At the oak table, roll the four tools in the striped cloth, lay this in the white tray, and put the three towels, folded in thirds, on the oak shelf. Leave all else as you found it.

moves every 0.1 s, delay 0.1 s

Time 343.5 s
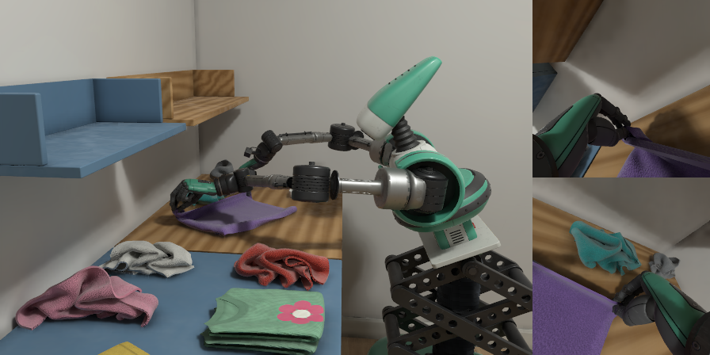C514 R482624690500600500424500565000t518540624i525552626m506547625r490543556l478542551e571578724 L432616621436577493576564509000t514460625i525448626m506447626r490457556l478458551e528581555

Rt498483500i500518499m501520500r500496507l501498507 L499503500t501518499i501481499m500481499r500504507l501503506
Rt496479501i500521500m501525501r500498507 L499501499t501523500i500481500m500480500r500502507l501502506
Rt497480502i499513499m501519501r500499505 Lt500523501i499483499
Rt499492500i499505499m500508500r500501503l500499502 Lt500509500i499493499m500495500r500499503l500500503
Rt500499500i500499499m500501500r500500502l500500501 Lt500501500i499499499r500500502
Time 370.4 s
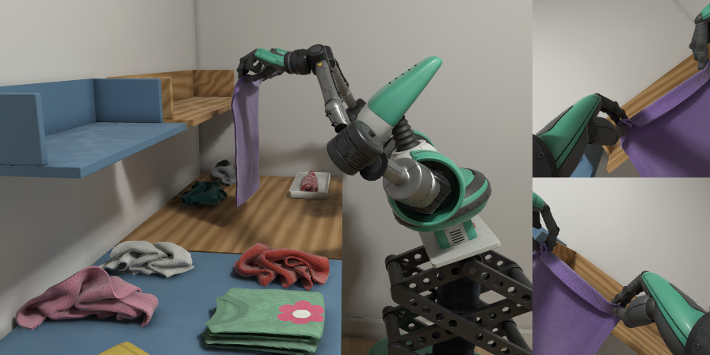C514 R496518667426567491434426493000t515536625i526550626m505552626r490543556l478542551e588557727 L488519613432567531561575473002t514453623i524437626m506435626r490457556l478458551e548552520

hold
hold
hold
hold
hold
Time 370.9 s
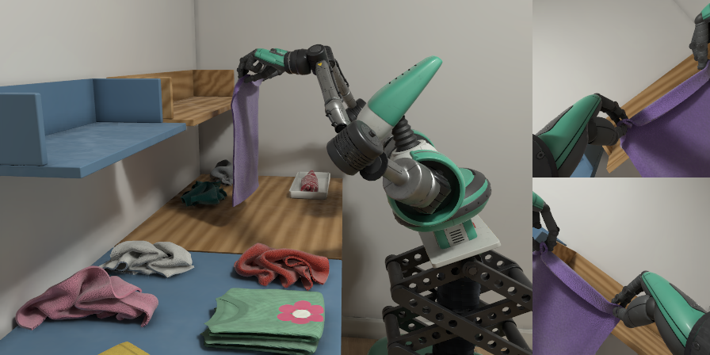C514 R496518667426567491434426493000t515536625i526550626m505552626r490543556l478542551e588557727 L488519613432567531561575473002t514453623i524437626m506435626r490457556l478458551e548552520

hold
hold
hold
hold
hold
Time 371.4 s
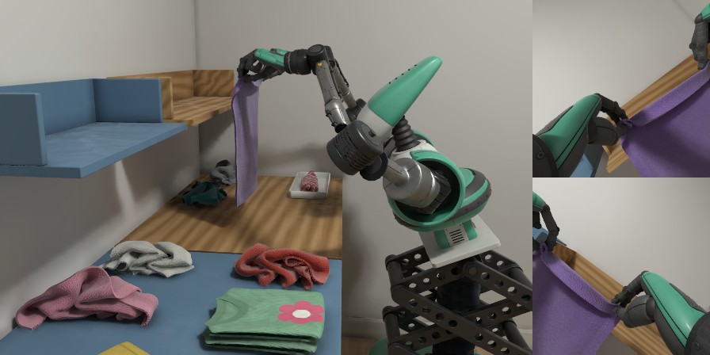C514 R496518667426567491434426493000t515536625i526550626m505552626r490543556l478542551e588557727 L488519613432567531561575473002t514453623i524437626m506435626r490457556l478458551e548552520

hold
hold
hold
hold
R500500503 L499500498
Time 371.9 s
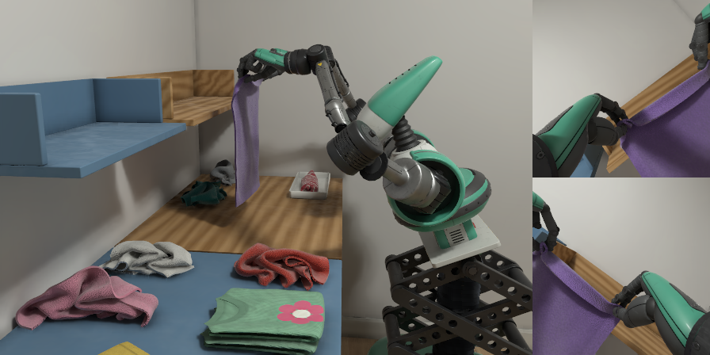C514 R496518667426567491434426493000t515536625i526550626m505552626r490543556l478542551e588557727 L488519613432567531561575473002t514453623i524437626m506435626r490457556l478458551e548552520

R501495503 L500496498e497500503
R503488502501501501500e493499498 L502489498e494499506
R504481502e491496497 L503482498500499501500e494495507
R503478503500500500500e493490496 L502477498e495490508
R502473503500500500500e496484495 L501473498e497486509
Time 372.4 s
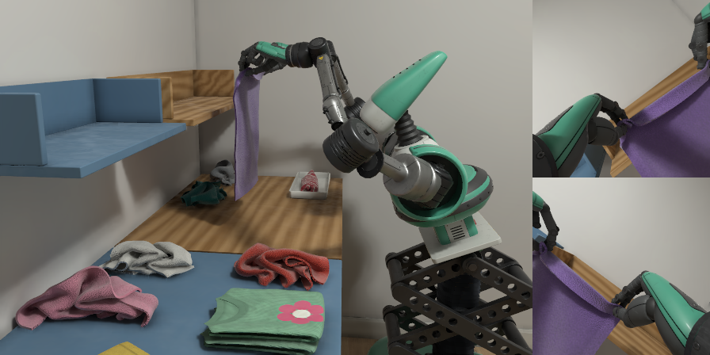C514 R497514666425566492434425493000t515537625i526550626m505552626r490543556l478542551e585556726 L489514613432566531560575473002t514453623i524437626m506435626r490457556l478458551e546551522

R501472503e497482494 L501472498e499483509
R500477503e499482495 L499477498e501484507
R499482503e501484497 L497482498e502485504
R498482503e501484496 L497482498e502485504
R498479503e502482496 L498480498e503483504
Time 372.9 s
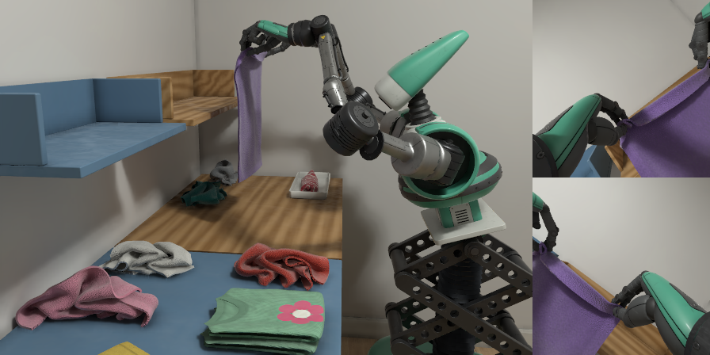C514 R498499666425565491435424493000t515537625i526550626m505552626r490543556l478542551e584546723 L490499613431566531560575473002t514453623i524437626m506435626r490457556l478458551e546543526

R499480503e503482496 L499480498e503482504
R499481503e503483496 L498481499e503483504
R498484503e502485497 L497484499e503485503
R497488504e502489497 L497488499e502488503
R498490503e502491497 L497490498e502492504
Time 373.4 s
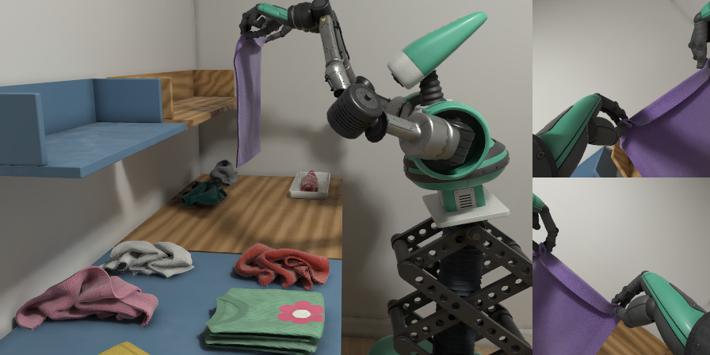C514 R498488666425565491435424493000t515537625i526550626m505552626r490543556l478542551e585536721 L490488613431566531560575473002t514453623i524437626m506435626r490457556l478458551e548533528

R499487503e501489497 L497487498e502490505
R499482503e502484496 L498482498e503485505
R499484503e502485496 L499483498e503486505
R498484503e500486495 L498484498e503486506
R497482503500500499500e499485493 L496483499499499499500e503486508
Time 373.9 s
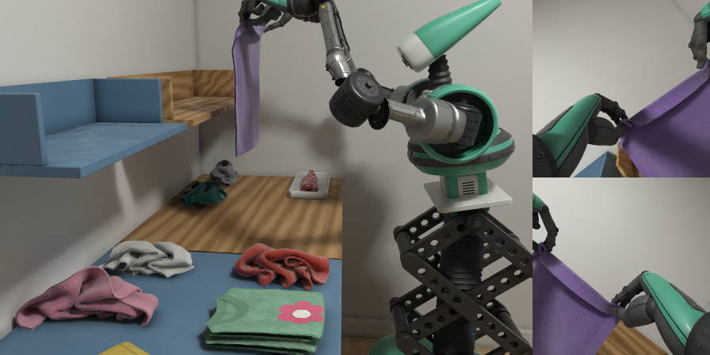C514 R498479666425565491435424493000t515537625i526550626m505552626r490543556l478542551e585529719 L490480613431566531560575473002t514453623i524437626m506435626r490457556l478458551e550527530

R496485504e499487494 L495485499e502488509
R496491504e500491495 L496490499e502492507
R497497503501500499500e497498495 L496496499e500500506
R497501503e495503495 Le498505507
R497504503501500498500 L496505499500499499500
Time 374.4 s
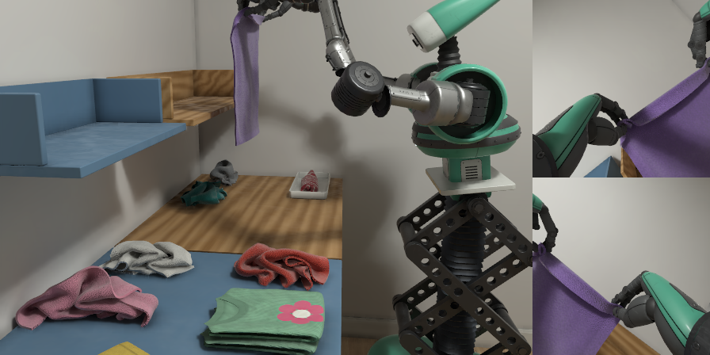C514 R497473667425566491434425493000t515537625i526550626m505552626r490543556l478542551e585523715 L488473613432566531560575472002t514453623i524437626m506435626r490457556l478458551e551521534

hold
R500500503 L499500498
hold
hold
hold
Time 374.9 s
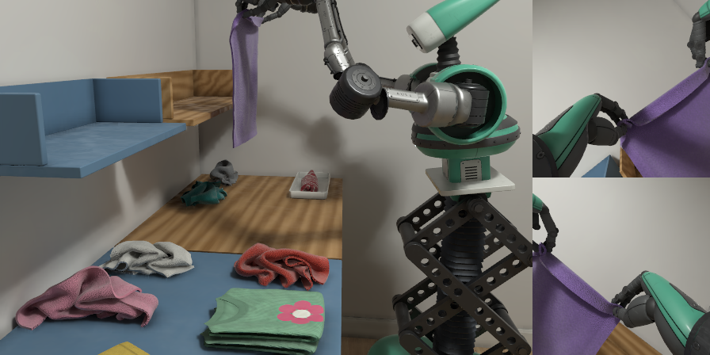C514 R496473667426567491434426493000t515537625i526550626m505552626r490543556l478542551e584524714 L488474613432567531561574472002t514453623i524437626m506435626r490457556l478458551e550523535

hold
hold
hold
hold
hold
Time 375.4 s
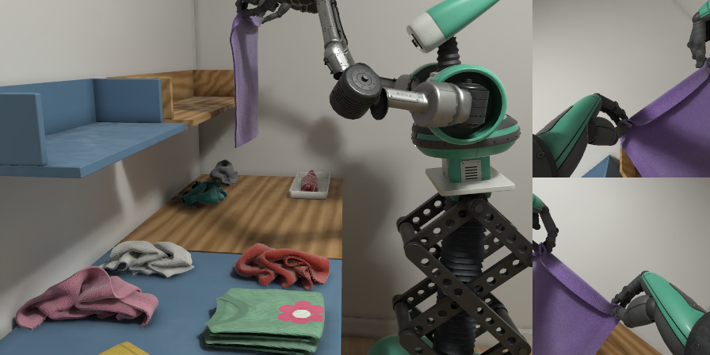C514 R496474667426567491434426493000t515537625i526550626m505552626r490543556l478542551e584524714 L488474613432567531561574472002t514453623i524437626m506435626r490457556l478458551e550523535

hold
hold
hold
hold
hold
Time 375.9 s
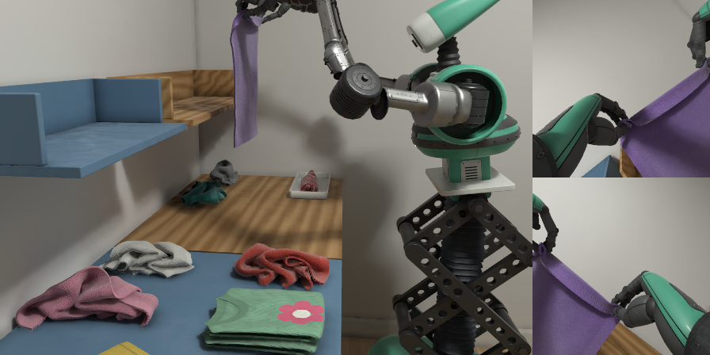C514 R496473667426567491434426493000t515537625i526550626m505552626r490543556l478542551e584524714 L488474613432567531561574472002t514453623i524437626m506435626r490457556l478458551e550523535

hold
hold
hold
hold
hold
